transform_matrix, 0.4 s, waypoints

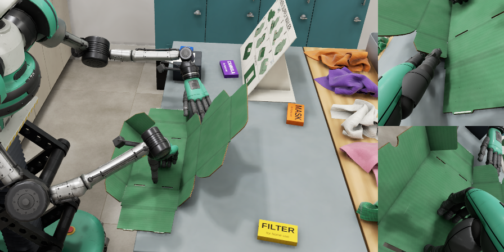R 487 -68 817, -1 0 -100, 4 100 0, 52, tips 18 13 125, 20 80 125, 4 81 125, -13 81 122, -28 83 110. L 567 255 789, 6 -17 -98, -36 92 -18, 30, tips 55 -104 74, 26 -143 97, 4 -153 102, -17 -144 97, -40 -123 86. Base. Camera 639 -1042 1719, -5 80 -60, 100 8 2
right matrix: -0.999 0.040 -0.008 0.487 0.040 0.999 0.001 -0.068 0.008 0.001 -1.000 0.817; gripper: 0.052; thumb: 0.018 0.013 0.125; index: 0.020 0.080 0.125; middle: 0.004 0.081 0.125; ring: -0.013 0.081 0.122; little: -0.028 0.083 0.110
left matrix: -0.930 -0.362 0.060 0.567 -0.367 0.915 -0.166 0.255 0.005 -0.176 -0.984 0.789; gripper: 0.030; thumb: 0.055 -0.104 0.074; index: 0.026 -0.143 0.097; middle: 0.004 -0.153 0.102; ring: -0.017 -0.144 0.097; little: -0.040 -0.123 0.086
base: 0.000 0.000 0.000

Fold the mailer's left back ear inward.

right matrix: -0.999 0.036 -0.023 0.487 0.036 0.999 -0.003 -0.070 0.023 -0.003 -1.000 0.801; thumb: 0.010 0.016 0.124; index: 0.021 0.080 0.125; middle: 0.003 0.086 0.127
left matrix: -0.930 -0.367 -0.023 0.524 -0.364 0.927 -0.090 0.238 0.055 -0.075 -0.996 0.816; index: 0.027 -0.144 0.096; ring: -0.018 -0.145 0.097; little: -0.040 -0.123 0.085
